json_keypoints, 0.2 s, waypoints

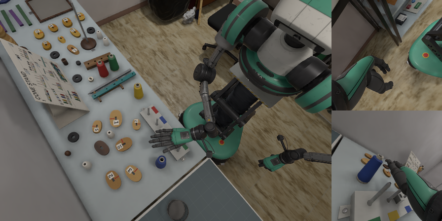R 560 -35 817, 40 -23 -89, 77 -45 46, 29, tips 55 104 74, 27 143 97, 4 153 102, -18 145 98, -40 123 85. L 118 364 626, -33 8 -94, -91 25 33, 30, tips 15 -24 124, 24 -69 125, 7 -69 126, -10 -40 66, -22 -39 59. Base. Camera 753 82 1698, -31 -28 -91, -78 62 7
{"right": {"points": [512.2, -6.8, 923.1, 541.5, -24.1, 805.4, 579.0, -46.0, 828.2], "thumb": [55.0, 104.0, 74.5], "index": [26.6, 143.2, 97.0], "middle": [3.9, 153.0, 102.1], "ring": [-17.8, 144.8, 97.5], "little": [-39.7, 122.9, 85.0]}, "left": {"points": [157.2, 354.6, 739.0, 95.1, 370.0, 634.4, 141.0, 357.7, 617.5], "thumb": [15.0, -23.9, 124.4], "index": [23.9, -69.3, 125.4], "middle": [6.6, -69.3, 125.5], "ring": [-9.8, -40.5, 66.2], "little": [-21.7, -39.3, 59.2]}, "base": [0.0, 0.0, 0.000]}

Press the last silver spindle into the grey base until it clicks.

{"right": {"points": [513.6, 23.4, 917.2, 542.2, 7.2, 799.1, 580.6, -14.8, 822.0], "thumb": [55.9, 103.6, 75.2], "middle": [3.9, 153.1, 102.0], "ring": [-17.8, 145.0, 97.4], "little": [-39.9, 123.3, 84.9]}, "left": {"points": [157.1, 354.9, 739.4, 95.3, 370.4, 634.6, 141.6, 357.7, 617.8], "thumb": [15.2, -23.7, 124.4], "middle": [6.6, -69.4, 125.5], "ring": [-9.8, -40.5, 65.9], "little": [-21.5, -39.3, 59.3]}, "base": [0.1, 0.1, 0.000]}
